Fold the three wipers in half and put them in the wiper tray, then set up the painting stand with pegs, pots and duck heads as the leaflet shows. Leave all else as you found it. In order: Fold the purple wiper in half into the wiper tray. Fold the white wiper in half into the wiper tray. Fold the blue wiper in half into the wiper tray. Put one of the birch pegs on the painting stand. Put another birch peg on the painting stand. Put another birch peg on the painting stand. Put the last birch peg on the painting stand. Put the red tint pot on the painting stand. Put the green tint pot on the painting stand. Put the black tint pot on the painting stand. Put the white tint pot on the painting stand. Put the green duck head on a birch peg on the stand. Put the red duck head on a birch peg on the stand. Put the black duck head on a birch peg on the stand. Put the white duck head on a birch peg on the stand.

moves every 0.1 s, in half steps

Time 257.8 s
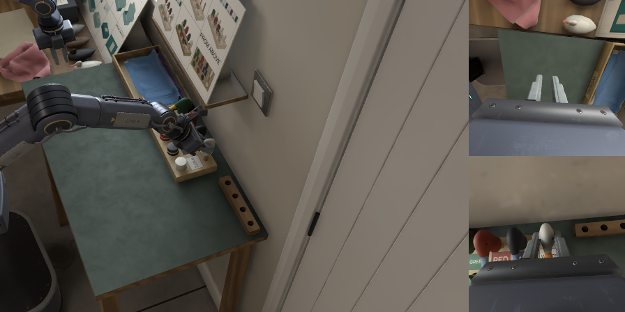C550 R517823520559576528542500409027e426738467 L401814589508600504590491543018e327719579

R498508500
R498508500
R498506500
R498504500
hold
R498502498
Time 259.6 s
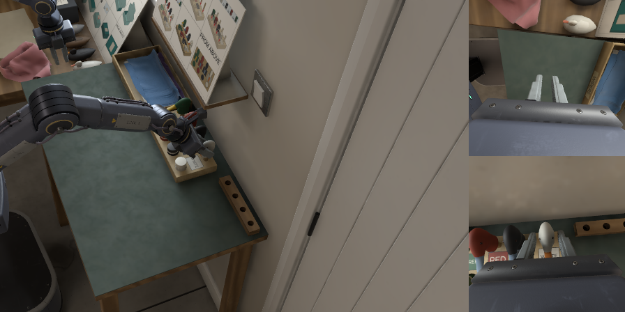C550 R517825520558576527542500409041e427739467 L401814589508600504590491543018e327719579

R490486495
R485478492
R479472492
R477468489
R477468489
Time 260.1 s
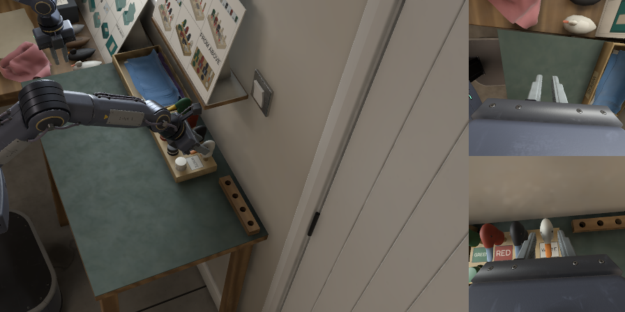C550 R513819518559576527542500409041e423734465 L401814589508600504590491543018e327719579

R481476490
R487482495
R492492497
hold
hold
hold
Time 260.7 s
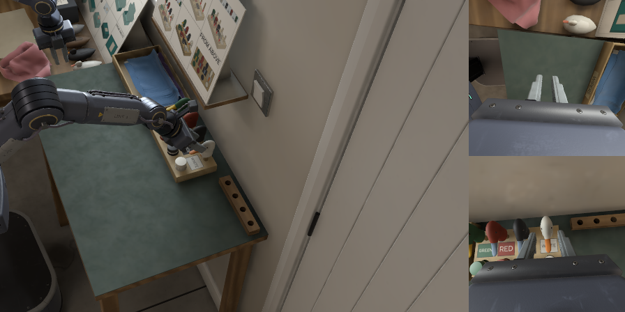C550 R511816517558576527542500409041e420731463 L401814589508600504590491543018e327719579

R490494495 L498498500500500500505
R479488490500500502514 L498498500500500500520
R464478482498500504500
R446472476497500506528 L498500498500500500540
R431468468497500508500 L498500498500500500540
